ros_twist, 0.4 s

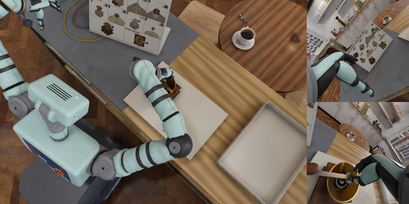R 549 -206 182, 0 0 -100, 80 -60 0, 13, tips 13 25 105, 18 51 104, 3 52 105. L 445 247 371, 0 0 -100, -100 0 0, 81, tips 13 10 103, 18 -89 104, 3 -90 105. Base. Camera 199 -383 1073, 25 17 -95, 56 -83 0

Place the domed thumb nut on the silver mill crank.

right_twist: {linear: {x: -0.004, y: -0.002, z: -0.010}, angular: {x: 0.00, y: 0.00, z: 0.02}}
right_gripper: {position: 0.001}
right_thumb: {thumb_x: 0.000, thumb_y: 0.000, thumb_z: 0.000}
right_index: {index_x: 0.000, index_y: 0.000, index_z: 0.000}
right_middle: {middle_x: 0.000, middle_y: 0.000, middle_z: 0.000}
left_twist: {linear: {x: 0.000, y: 0.000, z: 0.000}, angular: {x: 0.00, y: 0.00, z: 0.00}}
left_gripper: {position: 0.081}
left_thumb: {thumb_x: 0.000, thumb_y: 0.000, thumb_z: 0.000}
left_index: {index_x: 0.000, index_y: 0.000, index_z: 0.000}
left_middle: {middle_x: 0.000, middle_y: 0.000, middle_z: 0.000}
cmd_vel: {linear: {x: 0.000, y: 0.000}, angular: {z: 0.000}}
